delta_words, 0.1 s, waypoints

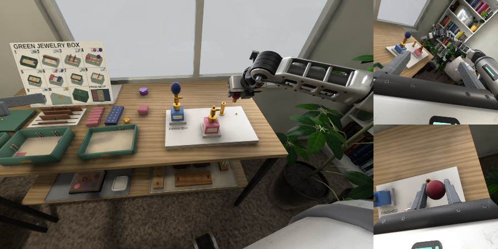R 196 338 497, -4 80 60, 100 0 6, 38. L -308 168 217, 92 7 39, 38 -42 -82, 110. Camera 1253, 0 72 69, 100 0 0

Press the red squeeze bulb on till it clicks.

R left 52 up 33 near 38 ccw 6 close 10 L right 0 ccw 1
